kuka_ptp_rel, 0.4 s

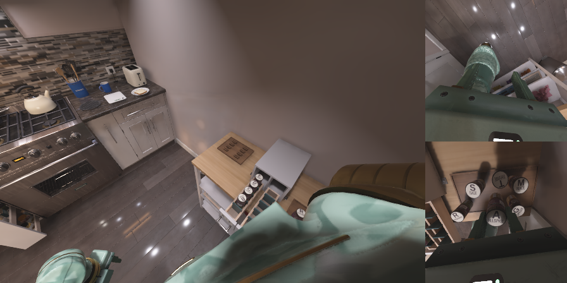R joints -51 12 62 105 81 -104 49, -47 -567 1052, -2 1 -100, -93 -38 1, 40. L joints -8 24 -20 115 61 -121 124, 271 235 1017, 0 0 -100, 82 -57 1, 71. Torso joints 619. Base. Head -31 45. Camera 82 -43 1660, 61 -37 -70, -52 -85 0

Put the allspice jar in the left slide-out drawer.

R: PTP_REL {A1 -1.84, A2 -2.46, A3 -0.26, A4 16.43, A5 5.85, A6 -11.29, A7 16.17}
R: GRIP(30.4)
L: PTP_REL {A1 -0.04, A2 0.02, A3 0.02, A4 0.06, A5 0.01, A6 0.00, A7 0.01}
